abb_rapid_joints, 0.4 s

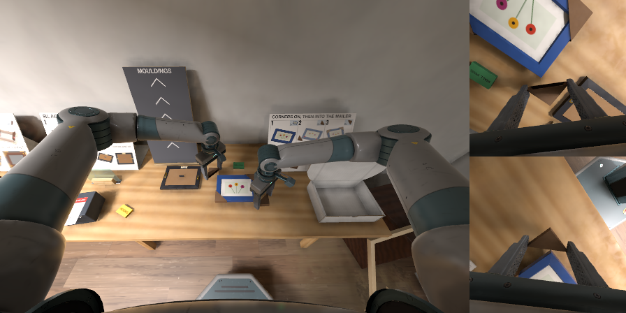R joints 77 31 -104 117 72 -80 -136, 465 -122 63, -5 -5 -100, -71 70 0, 76. L joints 82 24 -107 94 77 -72 -61, 612 107 63, 5 5 -100, -71 70 0, 76. Torso joints 850. Base. Head 0 48. Camera 135 0 713, 67 0 -75, 0 -100 0
T_ROB_R: MoveAbsJ [76.6,31.3,-103.9,117.3,72.3,-80.1,-136.2], vmax, fine, tool0;
T_ROB_R: g_MoveTo 75.5;
T_ROB_L: MoveAbsJ [82.5,24.1,-107.4,94.1,77.2,-72.0,-60.7], vmax, fine, tool0;
T_ROB_L: g_MoveTo 75.5;
Set_torso [849.7];
Set_base [0.0,0.0,0.0];
Set_head [0.0,48.1];

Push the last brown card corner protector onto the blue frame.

T_ROB_R: MoveAbsJ [75.8,26.9,-104.7,110.9,75.7,-82.1,-138.4], vmax, fine, tool0;
T_ROB_R: g_MoveTo 71.2;
T_ROB_L: MoveAbsJ [82.0,21.5,-110.0,95.6,71.7,-72.9,-54.5], vmax, fine, tool0;
T_ROB_L: g_MoveTo 71.2;
